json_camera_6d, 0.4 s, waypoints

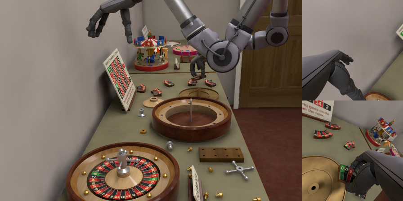R 267 -140 1636, 16 94 30, -60 -15 79, 40, tips 15 19 124, 23 73 125, 5 73 125, -12 42 56, -28 40 52. L -122 -201 914, -14 94 31, 94 22 -24, 96, tips 15 12 123, 26 -105 124, 5 -106 125, -16 -106 122, -40 -102 103. Base. Camera 592, -5 -92 -38
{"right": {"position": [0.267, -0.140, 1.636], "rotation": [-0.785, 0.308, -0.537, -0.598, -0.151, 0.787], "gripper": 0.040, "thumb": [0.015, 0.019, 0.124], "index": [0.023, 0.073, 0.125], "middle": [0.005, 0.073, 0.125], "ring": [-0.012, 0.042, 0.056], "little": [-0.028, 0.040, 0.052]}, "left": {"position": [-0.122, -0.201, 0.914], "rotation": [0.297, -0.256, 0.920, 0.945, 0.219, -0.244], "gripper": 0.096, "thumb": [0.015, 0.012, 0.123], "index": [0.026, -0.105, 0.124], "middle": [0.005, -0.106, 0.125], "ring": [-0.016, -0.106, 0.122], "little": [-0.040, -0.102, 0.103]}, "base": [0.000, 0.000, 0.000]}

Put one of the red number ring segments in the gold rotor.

{"right": {"position": [0.247, -0.128, 1.634], "rotation": [-0.902, 0.230, -0.365, -0.425, -0.330, 0.843], "gripper": 0.025, "thumb": [0.016, 0.034, 0.122], "index": [0.022, 0.066, 0.124], "middle": [0.005, 0.066, 0.123], "ring": [-0.011, 0.041, 0.056], "little": [-0.027, 0.040, 0.052]}, "left": {"position": [-0.122, -0.201, 0.915], "rotation": [0.297, -0.256, 0.920, 0.945, 0.219, -0.244], "gripper": 0.096, "thumb": [0.015, 0.012, 0.123], "index": [0.026, -0.105, 0.124], "middle": [0.005, -0.106, 0.125], "ring": [-0.016, -0.106, 0.122], "little": [-0.040, -0.102, 0.103]}, "base": [0.000, 0.000, 0.000]}
